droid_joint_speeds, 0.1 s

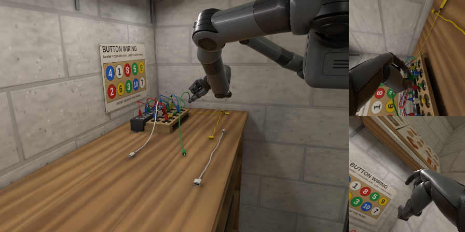R joints -2 55 10 133 11 -42 46, 579 -345 1291, 82 -1 -58, 58 1 82, 42, tips 17 6 119, 27 86 121, 6 44 75, -13 40 67. L joints 90 7 -110 78 9 -50 68, 587 -235 989, 70 14 -70, -38 90 -20, 4, tips 17 -33 124, 25 -61 125, 6 -45 63, -14 -43 56. Torso joints 743. Base. Camera 152 840 1226, 42 -87 -27, -90 -43 -2

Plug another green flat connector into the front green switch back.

[0.02, 0.03, 0.02, 0.01, 0.04, -0.02, 0.01, 0.56, 0.000, 0.000, 0.000, 0.000, 0.000, 0.000, 0.000, 0.000, 0.000, 0.000, 0.000, 0.000, -0.18, -0.09, -0.19, -0.56, -0.51, 0.44, 0.18, 1.00, 0.000, 0.000, 0.000, 0.000, 0.000, 0.000, 0.000, 0.000, 0.000, 0.000, 0.000, 0.000, -0.013, 0.000, 0.000, 0.00]
